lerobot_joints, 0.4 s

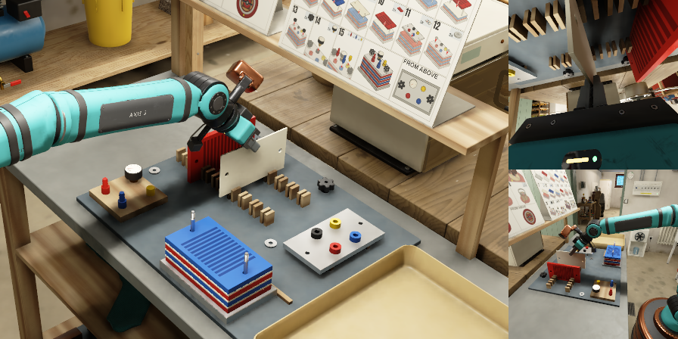R joints 0 2 101 -4 37 6, 814 -7 138, 64 -4 -77, 6 100 0, 3. Base. Camera -331 -1087 1146, 60 56 -56, 71 -71 5
{"j1.pos": -0.2, "j2.pos": 1.7, "j3.pos": 101.4, "j4.pos": -3.8, "j5.pos": 36.8, "j6.pos": 5.9, "grip.pos": 3, "forward.pos": 0.0, "left.pos": 0.0, "turn_left.pos": 0.0}

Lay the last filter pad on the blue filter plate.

{"j1.pos": 0.0, "j2.pos": -4.1, "j3.pos": 103.4, "j4.pos": -13.0, "j5.pos": 29.5, "j6.pos": 3.9, "grip.pos": 0, "forward.pos": 0.0, "left.pos": 0.1, "turn_left.pos": 0.0}
